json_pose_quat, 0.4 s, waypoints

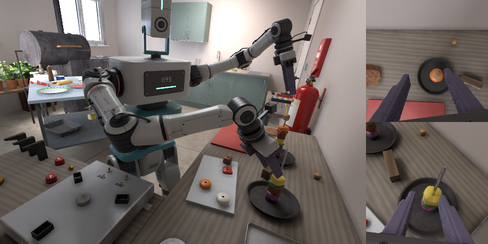R 592 102 138, 25 56 -79, 92 -40 0, 44. L 472 437 334, 32 20 -93, 54 -84 0, 65. Base. Camera 762 -461 490, -68 63 -39, 66 75 6
{"right": {"position": [0.592, 0.102, 0.138], "rotation": [0.177, -0.790, -0.519, -0.274], "gripper": 0.044}, "left": {"position": [0.472, 0.437, 0.334], "rotation": [0.054, -0.941, -0.278, -0.185], "gripper": 0.065}, "base": [0.000, 0.000, 0.000]}

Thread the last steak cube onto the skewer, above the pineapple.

{"right": {"position": [0.455, 0.147, 0.109], "rotation": [0.229, -0.675, -0.662, -0.232]}, "left": {"position": [0.472, 0.438, 0.334]}}
